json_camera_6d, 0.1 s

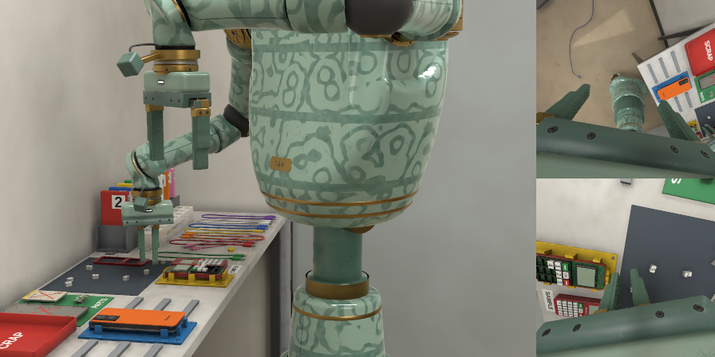R -268 172 1709, 1 99 16, -97 4 -22, 17. L -130 -32 1091, 0 99 16, -61 -12 78, 110. Base. Camera 503, 0 -99 -16
{"right": {"position": [-0.268, 0.172, 1.709], "rotation": [0.226, 0.150, -0.962, -0.974, 0.043, -0.222], "gripper": 0.017}, "left": {"position": [-0.130, -0.032, 1.091], "rotation": [-0.790, 0.101, -0.604, -0.613, -0.124, 0.781], "gripper": 0.110}, "base": [0.000, 0.000, 0.000]}

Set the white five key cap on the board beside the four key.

{"right": {"position": [-0.304, 0.179, 1.714], "rotation": [-0.093, 0.156, -0.983, -0.996, -0.013, 0.092], "gripper": 0.017}, "left": {"position": [-0.130, -0.031, 1.091], "rotation": [-0.790, 0.100, -0.605, -0.613, -0.124, 0.780], "gripper": 0.110}, "base": [0.000, 0.000, 0.000]}
